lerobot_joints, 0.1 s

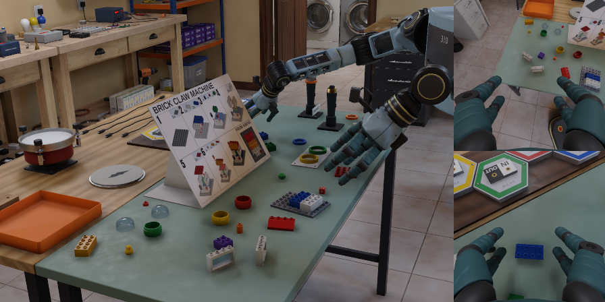R joints 36 65 -47 87 -146 73 -8, 530 -540 79, 31 -51 -80, -86 -51 0, 79, tips 19 -47 131, 19 47 131, -19 47 131, -19 -47 131. L joints 84 110 -83 134 -94 45 -81, 442 358 258, 66 -21 -72, -30 -95 0, 85, tips 19 50 131, 19 -51 131, -19 -50 131, -19 50 131. Torso joints 700. Base. Camera 685 1376 669, -2 -94 -35, -100 4 -4
{"right_j1.pos": 36.4, "right_j2.pos": 65.4, "right_j3.pos": -47.3, "right_j4.pos": 86.6, "right_j5.pos": -146.3, "right_j6.pos": 73.1, "right_j7.pos": -7.5, "right_grip.pos": 70, "right_thumb_x.pos": 18.6, "right_thumb_y.pos": -47.4, "right_thumb_z.pos": 131.3, "right_index_x.pos": 18.6, "right_index_y.pos": 47.5, "right_index_z.pos": 130.9, "right_middle_x.pos": -18.6, "right_middle_y.pos": 47.4, "right_middle_z.pos": 130.9, "right_ring_x.pos": -18.6, "right_ring_y.pos": -47.5, "right_ring_z.pos": 130.9, "left_j1.pos": 83.7, "left_j2.pos": 109.9, "left_j3.pos": -83.0, "left_j4.pos": 133.9, "left_j5.pos": -94.0, "left_j6.pos": 45.4, "left_j7.pos": -81.0, "left_grip.pos": 76, "left_thumb_x.pos": 18.6, "left_thumb_y.pos": 50.2, "left_thumb_z.pos": 131.0, "left_index_x.pos": 18.6, "left_index_y.pos": -50.8, "left_index_z.pos": 131.3, "left_middle_x.pos": -18.6, "left_middle_y.pos": -50.0, "left_middle_z.pos": 131.3, "left_ring_x.pos": -18.6, "left_ring_y.pos": 50.0, "left_ring_z.pos": 131.0, "t1.pos": 700.3, "forward.pos": 0.0, "left.pos": 0.0, "turn_left.pos": 0.0}

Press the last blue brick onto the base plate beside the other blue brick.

{"right_j1.pos": 36.4, "right_j2.pos": 65.1, "right_j3.pos": -47.4, "right_j4.pos": 86.3, "right_j5.pos": -146.5, "right_j6.pos": 73.0, "right_j7.pos": -7.6, "right_grip.pos": 71, "right_thumb_x.pos": 18.6, "right_thumb_y.pos": -47.4, "right_thumb_z.pos": 130.8, "right_index_x.pos": 18.6, "right_index_y.pos": 47.8, "right_index_z.pos": 130.9, "right_middle_x.pos": -18.6, "right_middle_y.pos": 47.8, "right_middle_z.pos": 130.9, "right_ring_x.pos": -18.6, "right_ring_y.pos": -47.8, "right_ring_z.pos": 130.9, "left_j1.pos": 83.7, "left_j2.pos": 109.8, "left_j3.pos": -83.0, "left_j4.pos": 133.9, "left_j5.pos": -94.0, "left_j6.pos": 45.4, "left_j7.pos": -81.0, "left_grip.pos": 76, "left_thumb_x.pos": 18.6, "left_thumb_y.pos": 49.8, "left_thumb_z.pos": 131.0, "left_index_x.pos": 18.6, "left_index_y.pos": -51.1, "left_index_z.pos": 131.2, "left_middle_x.pos": -18.6, "left_middle_y.pos": -50.4, "left_middle_z.pos": 131.2, "left_ring_x.pos": -18.6, "left_ring_y.pos": 50.4, "left_ring_z.pos": 131.0, "t1.pos": 700.3, "forward.pos": 0.0, "left.pos": 0.0, "turn_left.pos": 0.0}
